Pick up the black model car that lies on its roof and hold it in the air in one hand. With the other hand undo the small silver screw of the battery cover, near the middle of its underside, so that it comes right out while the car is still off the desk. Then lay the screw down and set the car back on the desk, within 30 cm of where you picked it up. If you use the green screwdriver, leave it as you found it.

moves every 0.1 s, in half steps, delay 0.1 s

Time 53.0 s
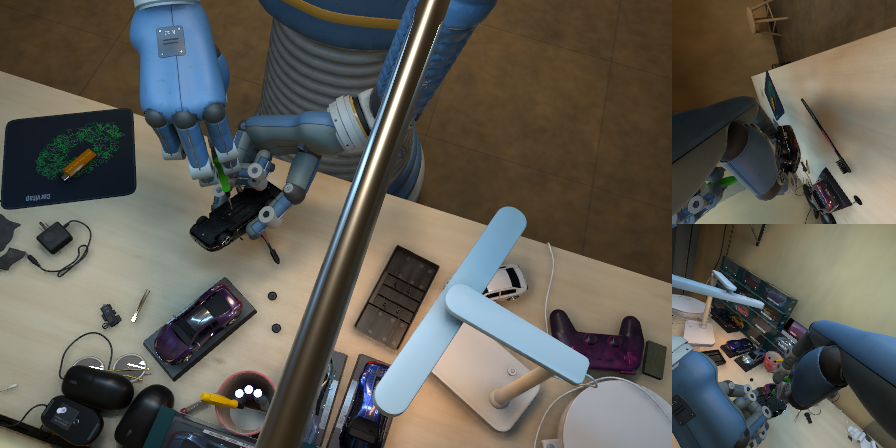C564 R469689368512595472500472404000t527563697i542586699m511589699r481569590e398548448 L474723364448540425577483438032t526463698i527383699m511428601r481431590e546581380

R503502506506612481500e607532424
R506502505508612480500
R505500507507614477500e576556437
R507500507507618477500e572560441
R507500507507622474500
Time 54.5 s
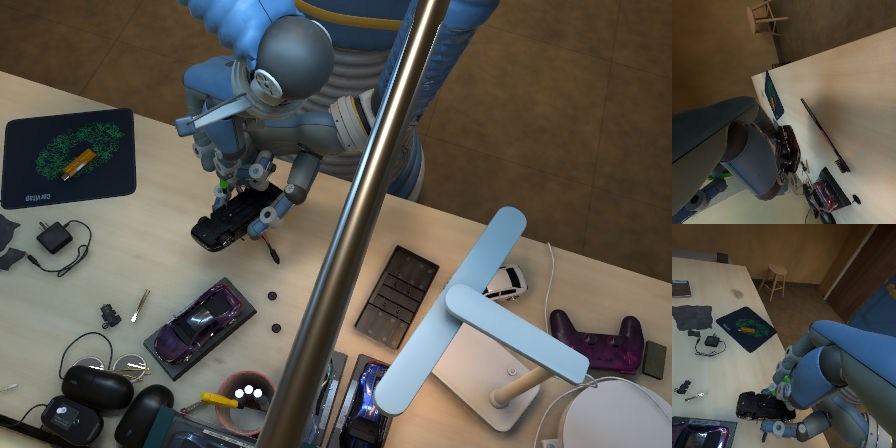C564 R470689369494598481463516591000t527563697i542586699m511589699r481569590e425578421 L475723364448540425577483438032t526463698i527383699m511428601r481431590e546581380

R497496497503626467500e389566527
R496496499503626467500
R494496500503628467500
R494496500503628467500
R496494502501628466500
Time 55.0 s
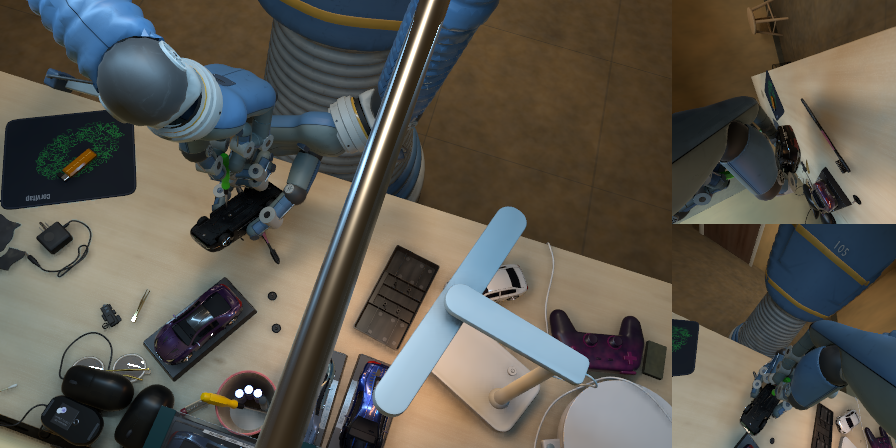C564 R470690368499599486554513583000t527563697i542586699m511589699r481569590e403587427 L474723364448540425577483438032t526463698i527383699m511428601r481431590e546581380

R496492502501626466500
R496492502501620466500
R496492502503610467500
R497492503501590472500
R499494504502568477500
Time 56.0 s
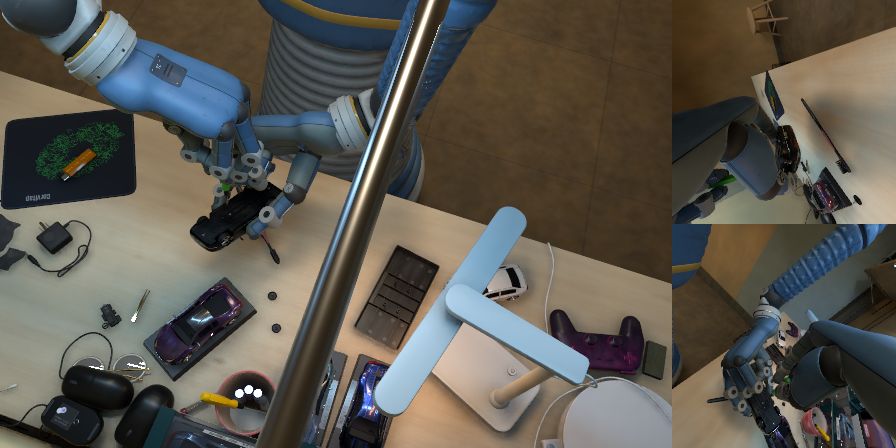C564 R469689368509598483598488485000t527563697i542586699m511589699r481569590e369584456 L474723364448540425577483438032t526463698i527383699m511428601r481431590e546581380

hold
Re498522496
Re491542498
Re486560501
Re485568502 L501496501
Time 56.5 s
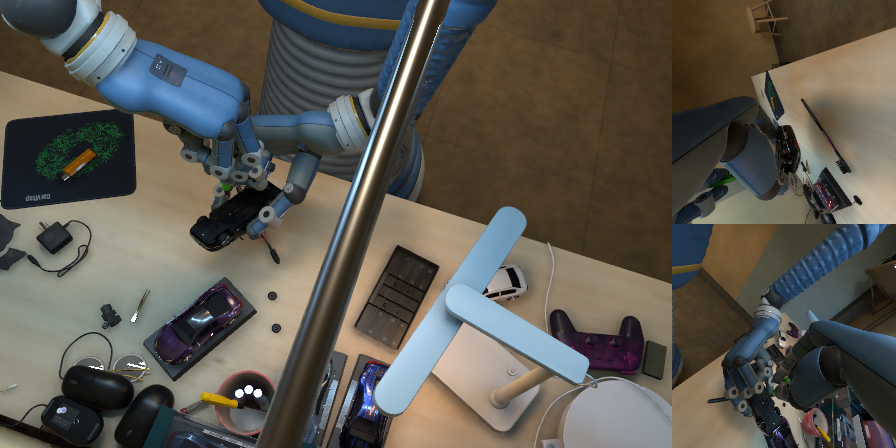C564 R469689368509598483598488486000t527563697i542586699m511589699r481569590e368586457 L474723364448540425577483438032t526463698i527383699m511428601r481431590e546581380

Re486572504
Re486572506
Re489572506
Re492576503
R503498503e493578505 Le501504499
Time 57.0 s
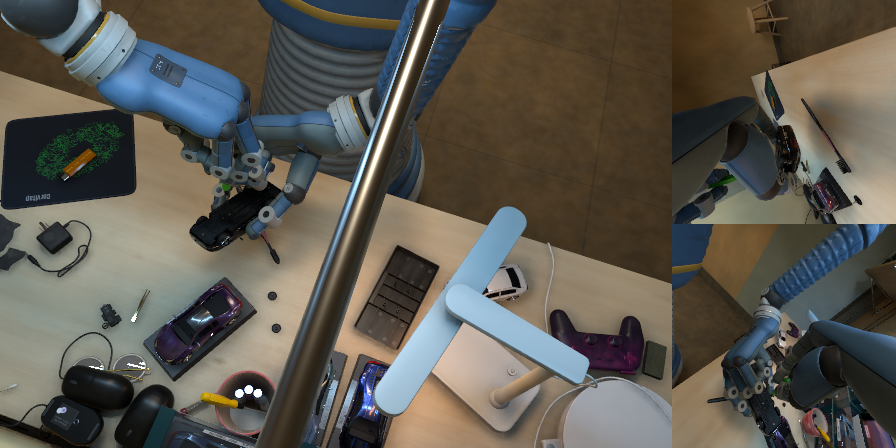C564 R469689368509598483598489486000t527563697i542586699m511589699r481569590e365598458 L474723364448540425577483438032t526463698i527383699m511428601r481431590e546581380

Re496572504
hold
hold
hold
hold
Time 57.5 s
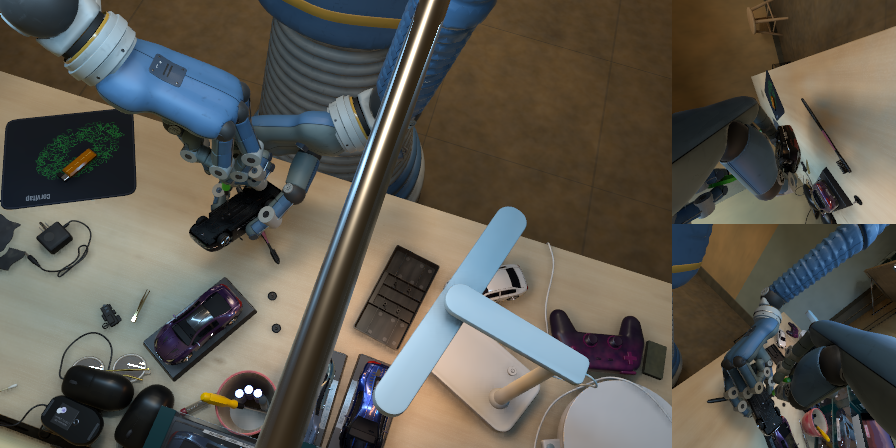C564 R469689368509598483598488486000t527563697i542586699m511589699r481569590e363609460 L474723364448540425577483438032t526463698i527383699m511428601r481431590e546581380

hold
R501502501
R499506501
R500508500
hold
R504502498
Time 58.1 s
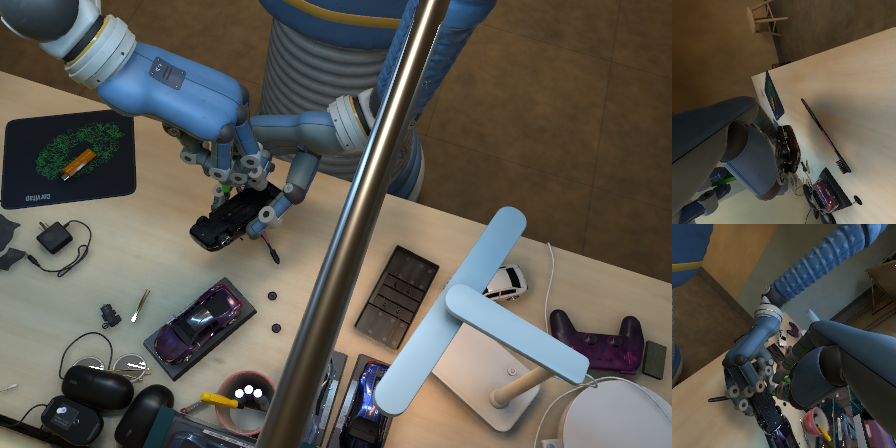C564 R468691368509598483598488486000t527563697i542586699m511589699r481569590e363610460 L474723364448540425577483438032t526463698i527383699m511428601r481431590e546581380

R507500498
R507502498
hold
R504500498
hold
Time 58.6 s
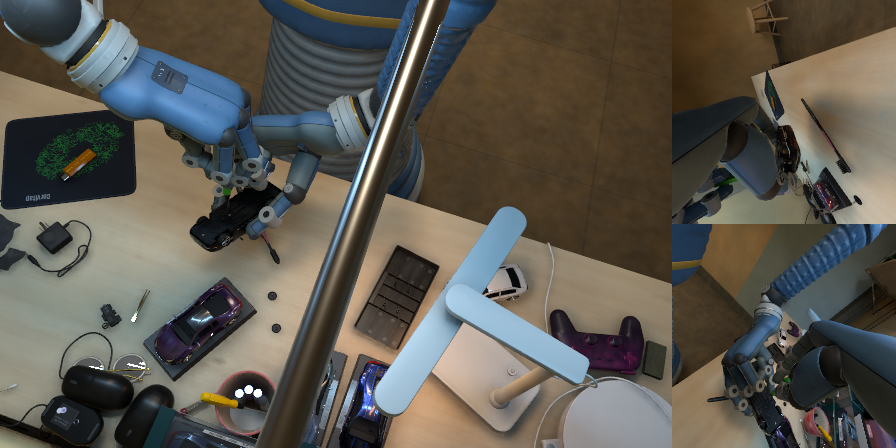C564 R469692367509598483598488486000t527563697i542586699m511589699r481569590e364610459 L474723364448540425577483438032t526463698i527383699m511428601r481431590e546581380

hold
hold
R503500503
R502500504
R502502504499490501500
R501500501499476504500
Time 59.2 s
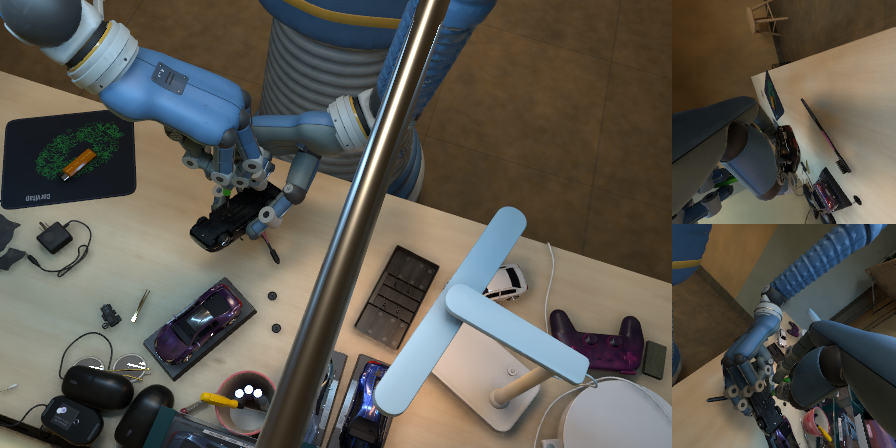C564 R469692367509598483598488486000t527563697i542586699m511589699r481569590e364610459 L474723364448540425577483438032t526463698i527383699m511428601r481431590e546581380

R504500501499458510500
R506500500498444514500
R507500501498430517500
R507500501498422520500e585510412
R507498501498416523500
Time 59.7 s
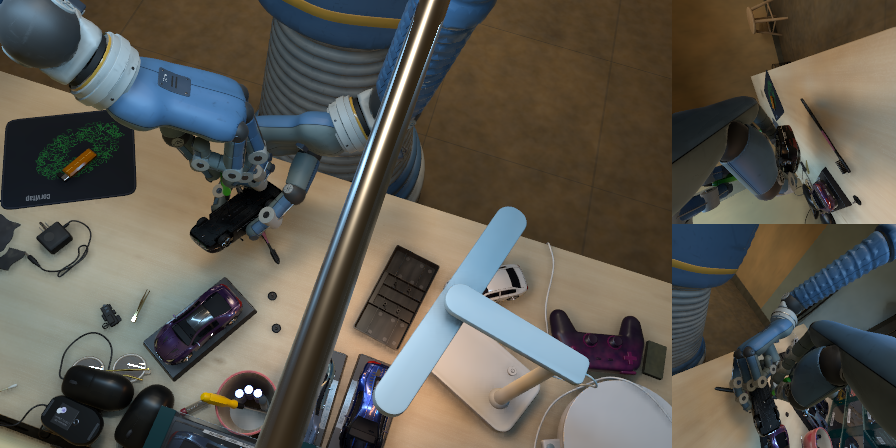C564 R469692367508598484599494516000t527563697i542586699m511589699r481569590e370612452 L474724364448540425577483438032t526463698i527383699m511428601r481431590e545581380

R507500501498414523500
R509498502498414523500
R509500502498414523500
R509500502497414524500
R506498503497414524500
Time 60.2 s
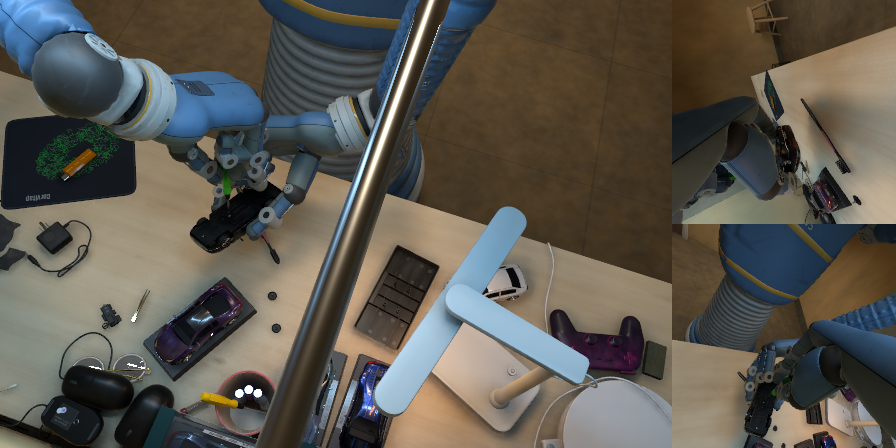C564 R469692367505599486571507571000t527563697i542586699m511589699r481569590e388610435 L474724364448540425577483438032t526463698i527383699m511428601r481431590e545581380

R504500504496416526500
R504498504497416524500
R506500505497414524500
R506500505497414524500e590456463
R504500504495414523500e586428470
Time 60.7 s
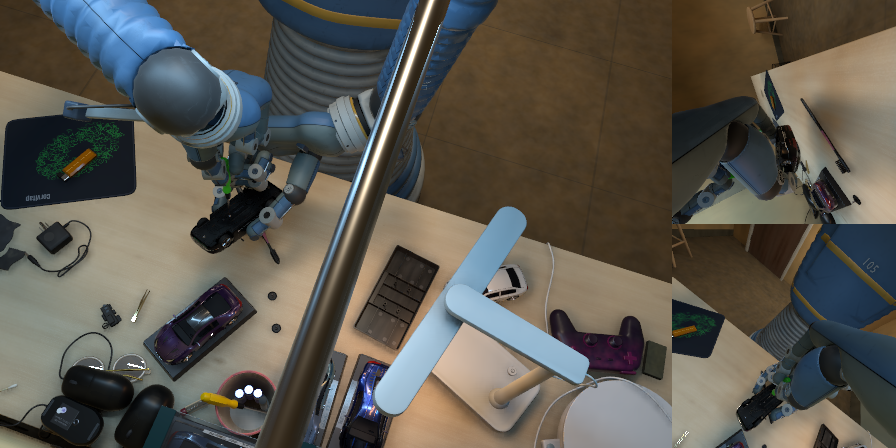C564 R470692368500599484514516598000t527563697i542586699m511589699r481569590e406604424 L474723364448540425577483438032t527463698i527383699m511428601r481431590e545581380

R502498504495414523500e581422476
R500498506497414524500e580416483
R500498506498414523500
R499500504498416523500
R499500504498416523500
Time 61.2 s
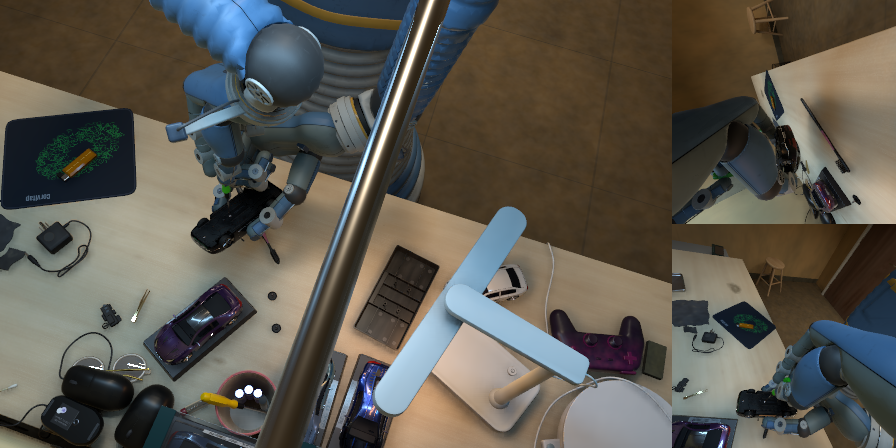C564 R470692368496598479451517586000t527563697i542586699m511589699r481569590e420587420 L474723364448540425577483438032t527463698i527383699m511428601r481431590e546581380

R497500506497416521500
R497500506497414521500
R497498506498414520500
R499498504498416520500
R499498504498416520500
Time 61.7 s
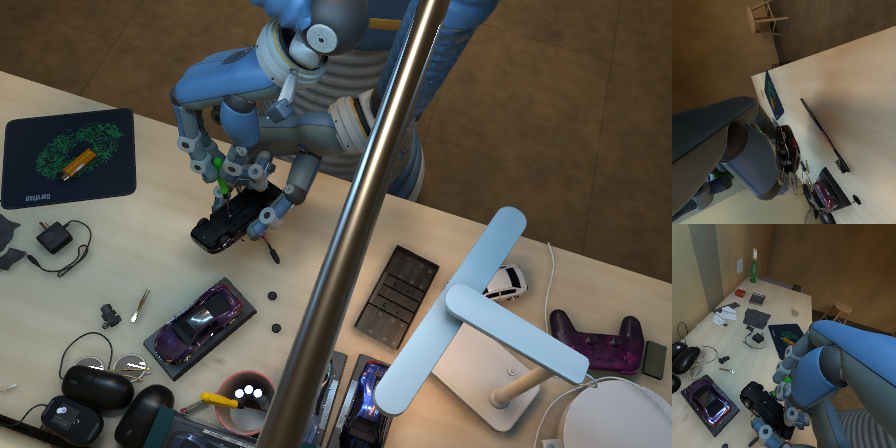C564 R470692368497597474408507539000t527563697i542586699m511589699r481569590e424578421 L474723364448540425577483438032t527463698i527383699m511428601r481431590e546581380

R499500504497416521500
R497500506497416521500
R497498506497416521500
R497498506498418520500
R496498504498418520500
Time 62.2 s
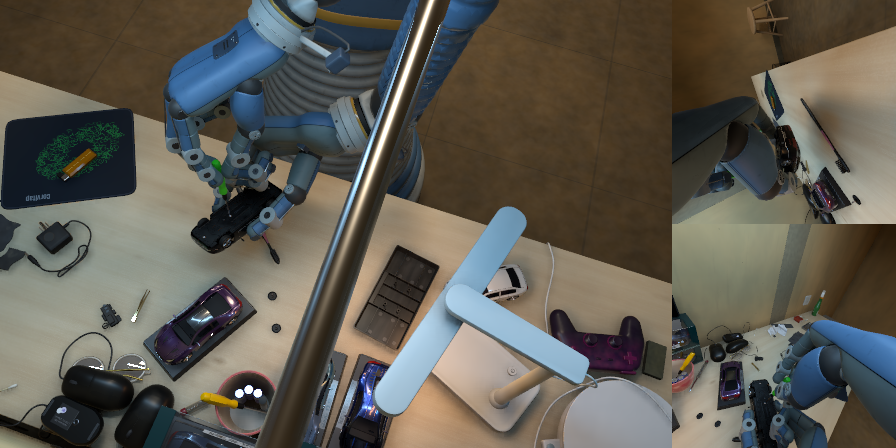C564 R469692368500596471403493477000t527563697i542586699m511589699r481569590e422568425 L474723364448540425577483438032t527463698i527383699m511428601r481431590e546581380

R496498502497418519500e451468531
R496500502497416519500
R496500502497416519500
R497498503497416519500
R497498503497416519500e426476549
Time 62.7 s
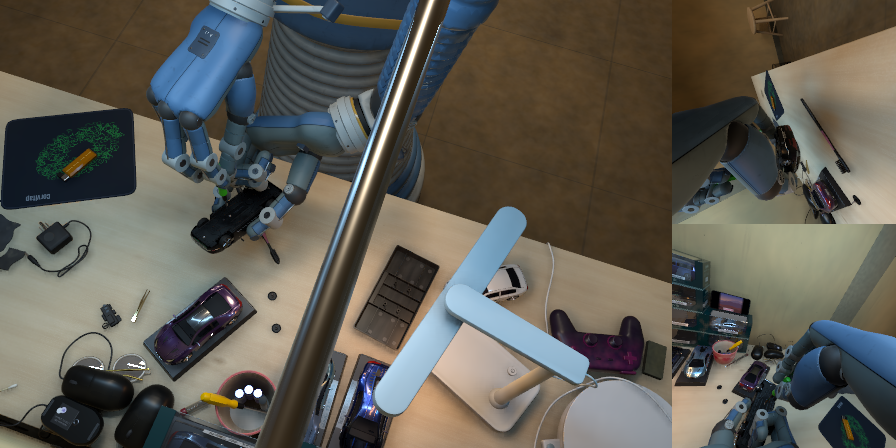C564 R469692368504595470436480426000t527563697i542586699m511589699r481569590e413559432 L474723364448540425577483438032t527463698i527383699m511428601r481431590e546581380

R499498501497416519500
R497498500497418519500
R499498501498418517500e418494558
R497498500497416516500
R497498500497416516500
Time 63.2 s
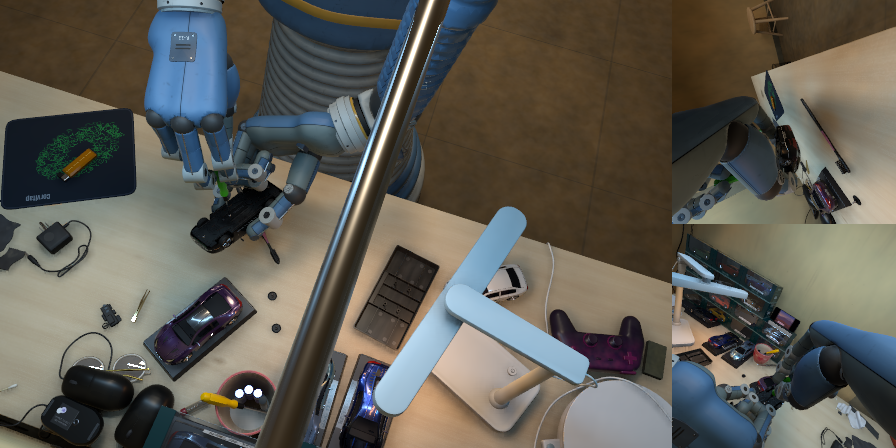C564 R469692368508596473496473404000t527563697i542586699m511589699r481569590e400553443 L474723364448540425577483438032t527463698i527383699m511428601r481431590e546581380

R497496500497416516500
R499496499497416516500
R497498497497416519500
R498498496497416519500
R497500497495418517500
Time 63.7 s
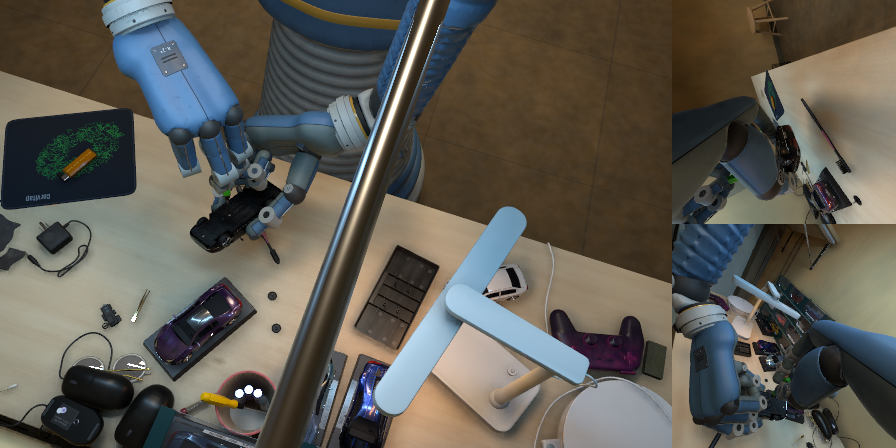C564 R470692368510597478557476421000t527563697i542586699m511589699r481569590e385555454 L474723364448540425577483438032t527463698i527383699m511428601r481431590e546581380

R498498496497418516500e425618508
R497498497497418516500e447616493
R498498496497418516500
R501498496498418514500
R504498496498418514500
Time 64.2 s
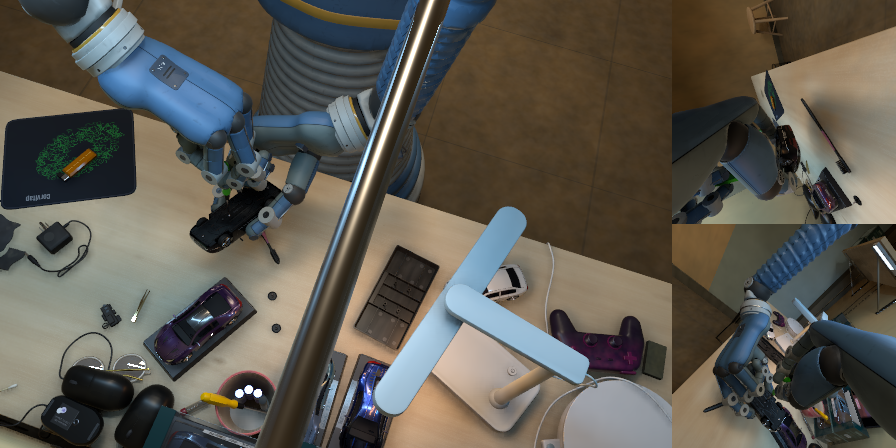C564 R469692368508598482595487472000t527563697i542586699m511589699r481569590e374571455 L474723364448540425577483438032t527463698i527383699m511428601r481431590e546581380

R506498497498418517500
R507498498498418517500
R508498497498418520500
R508498497498416520500
R508498500497416521500
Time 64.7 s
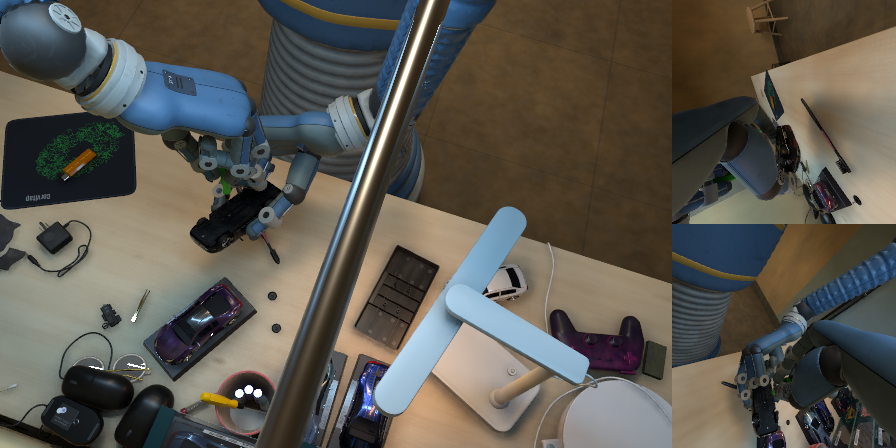C564 R469692368507599485594498533000t527563697i542586699m511589699r481569590e382582443 L474723364448540425577483438032t527463698i527383699m511428601r481431590e545581380

R508498500498416523500
R510498501498418523500
R510498501498418523500
R509498502497422521500
R507500501497428521500
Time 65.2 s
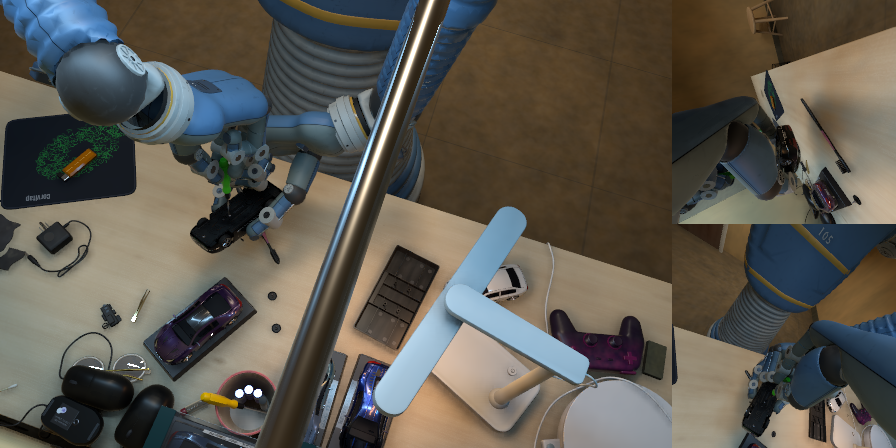C564 R469692368503599485557510582000t527563697i542586699m511589699r481569590e401582430 L474723364448540425577483438032t527463698i527383699m511428601r481431590e545581380

R507498501498442517500e578506465
R506498503498456514500
hold
R503500500499490504500
hold
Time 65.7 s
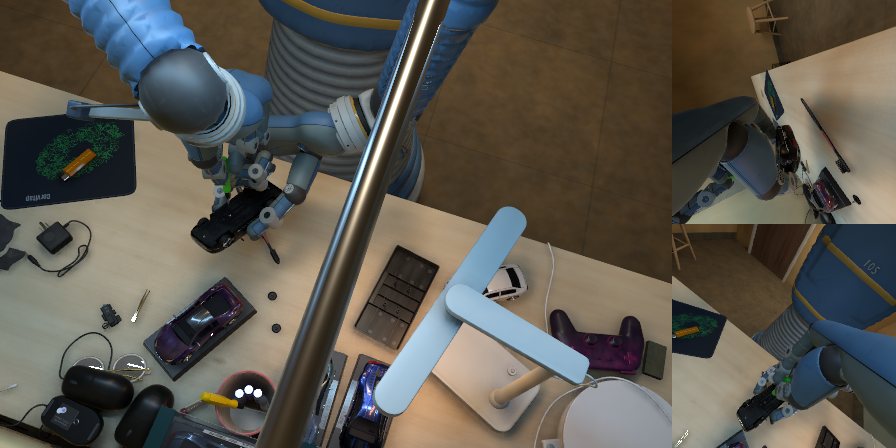C564 R470692368499599484517516597000t527563697i542586699m511589699r481569590e414580424 L474723364448540425577483438032t527463698i527383699m511428601r481431590e545581380

R503498500
hold
hold
R503492503
R502486504500504500500
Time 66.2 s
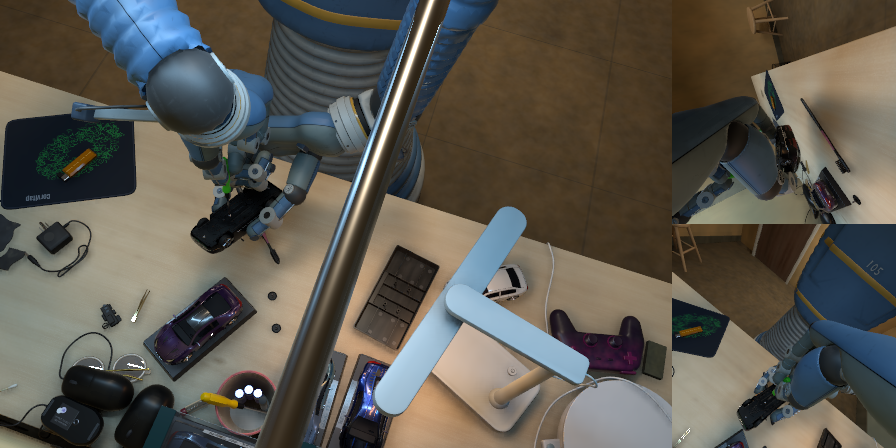C564 R470692368498599484516516597000t527563697i542586699m511589699r481569590e415580424 L474723364448540425577483438032t527463698i527383699m511428601r481431590e545581380

R502482504501518496500
R502482504502536491500
R500484503502562486500
R499488501502584480500
R496492502502606474500e384522554
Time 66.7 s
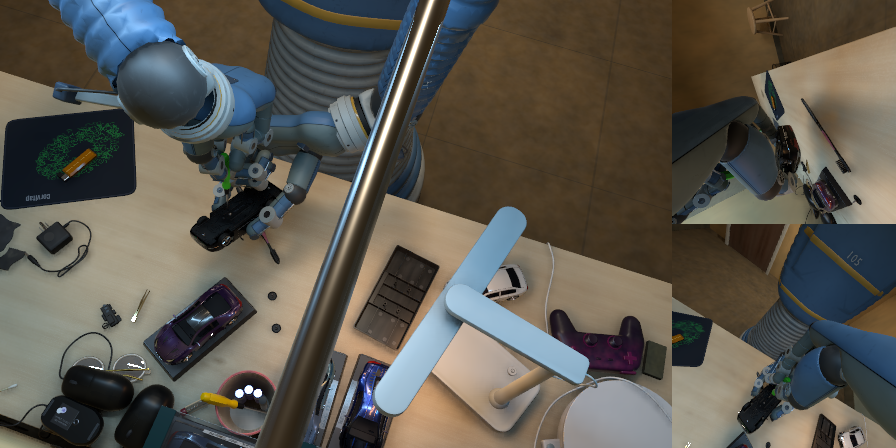C564 R470690368499599485539514591000t527563697i542586699m511589699r481569590e410579426 L474723364448540425577483438032t526463698i527383699m511428601r481431590e546581380

R494494500503618470500
R494494503503626467500
R496492502503626464500
R496492504501622466500
R497490503503614467500
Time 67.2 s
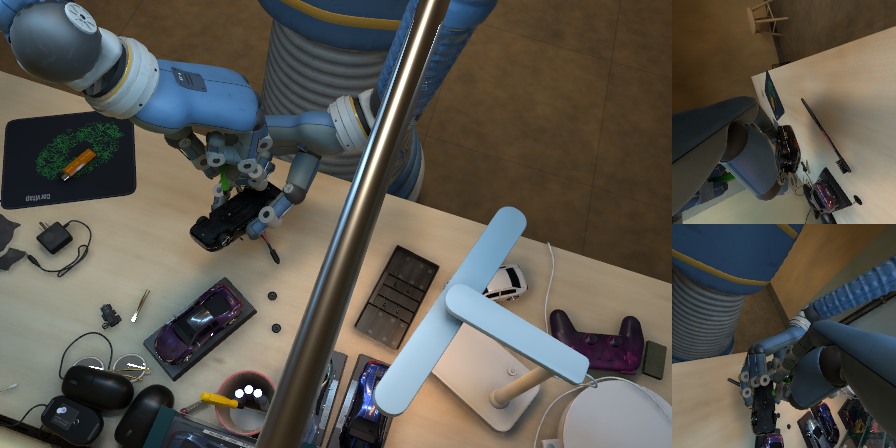C564 R469690368504599485596501529000t527563697i542586699m511589699r481569590e385578441 L474723364448540425576483438032t526463698i527383699m511428601r481431590e546581380

R497492503501606469500
R500492503501600472500
R502494504502596474500
R504494504502594477500
R504494504502594477500
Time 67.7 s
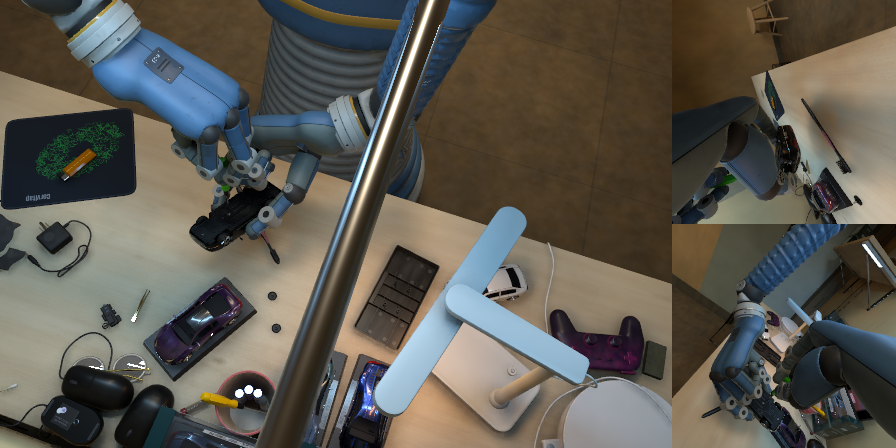C564 R469689368510598481587482454000t527563697i542586699m511589699r481569590e374567457 L474723364448540425576483438032t526463698i527383699m511428601r481431590e546581380

R502494504503596479500
R499496504503598479500e591432459
R497498503505602480500
R497500503505608480500e611468431
R499500504506614478500
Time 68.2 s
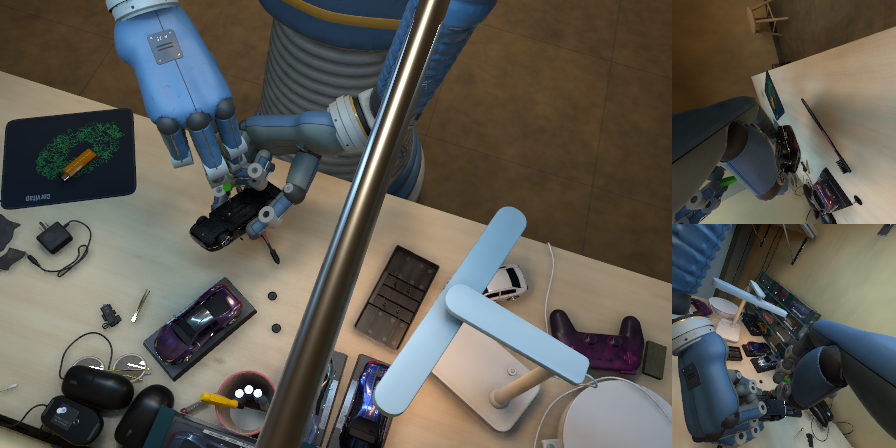C564 R469689368513596475530472409000t527563697i542586699m511589699r481569590e388551454 L474723364448540425577483438032t526463698i527383699m511428601r481431590e546581380

R502502507506618478500
R503502508508618480500
R505502507508616480500e621524420
R506502508508614480500e604538430
R506500505507616477500
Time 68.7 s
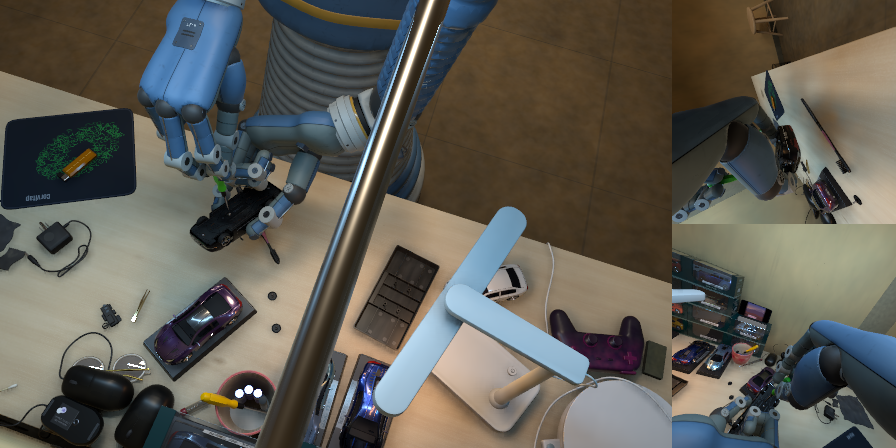C564 R468689368507595470446478419000t527563697i542586699m511589699r481569590e411551438 L474723364448540425577483438032t526463698i527383699m511428601r481431590e545581380

R507500507506620476500
R509498505507624474500
R512498505506626473500
R510498504507626471500
R509498502507626471500
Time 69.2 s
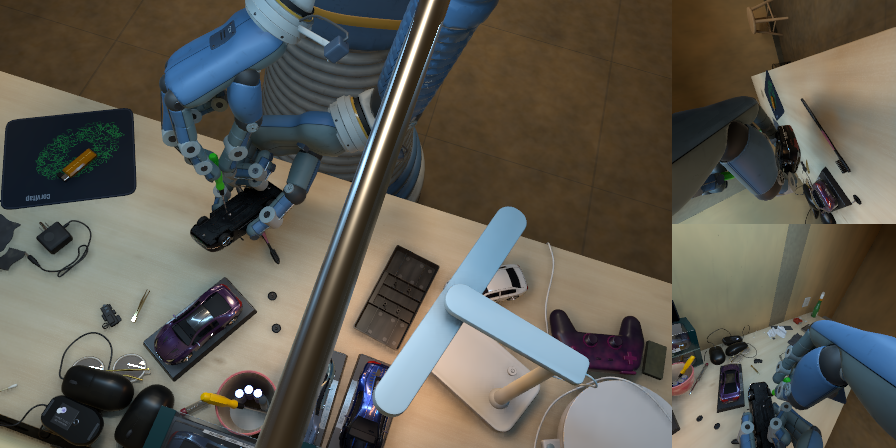C564 R469689369499596471400496493000t527563697i542586699m511589699r481569590e426561427 L474723364448540425577483438032t526463698i527383699m511428601r481431590e545581380

R504498501506626470500
R504498501506626470500
R503498500503626470500e472574483
R503498500504626469500
R501498499504626469500
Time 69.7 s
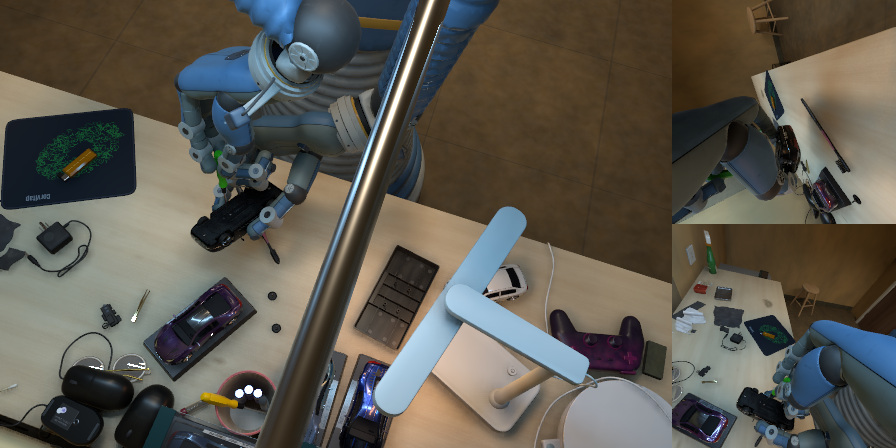C564 R470689369494597478436513576000t527563697i542586699m511589699r481569590e428574421 L475723364448540425577483438032t526463698i527383699m511428601r481431590e546581380

R500498497503626467500
R497496497503626467500
R496494499503628467500
R494494500503628467500
R494494500503628467500
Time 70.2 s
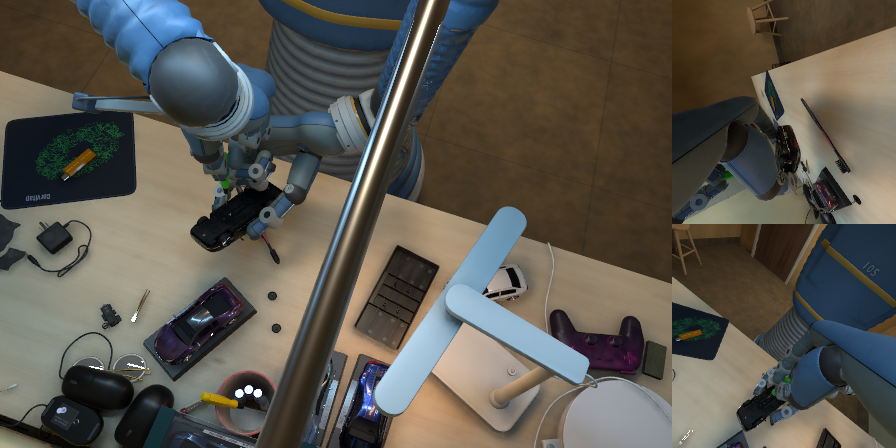C564 R470689368497599484526516595000t527563697i542586699m511589699r481569590e412584424 L474723364448540425577483438032t526463698i527383699m511428601r481431590e546581380

R494494500503626467500
R496494502503628464500
R496494502503624464500
R496492502501618466500
R497492503501602469500
